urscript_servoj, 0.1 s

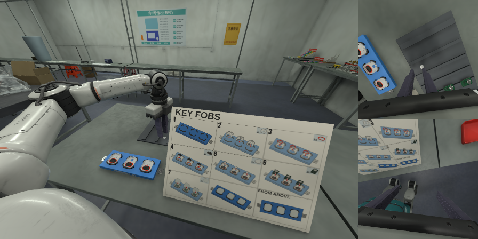R joints 130 51 -88 120 -50 106 -106, 300 -200 1072, 0 0 -100, 0 -100 0, 128. L joints 94 60 -89 93 -87 95 124, 481 352 878, -1 -1 -100, 100 1 -2, 28. Torso joints 277. Base. Camera 145 46 1264, 70 44 -57, 53 -85 0
servoj([2.2761, 0.8975, -1.5285, 2.0876, -0.8761, 1.8423, -1.8430]) # right
rq_move(0) # right
servoj([1.6344, 1.0432, -1.5490, 1.6144, -1.5212, 1.6545, 2.1599]) # left
rq_move(200) # left
set_torso([0.277])
set_base([0.000, 0.000, 0.0000])

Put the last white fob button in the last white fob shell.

servoj([2.2789, 0.8964, -1.5267, 2.0827, -0.8719, 1.8461, -1.8438]) # right
servoj([1.6247, 1.0182, -1.5753, 1.5655, -1.5444, 1.6130, 2.1771]) # left
set_torso([0.276])
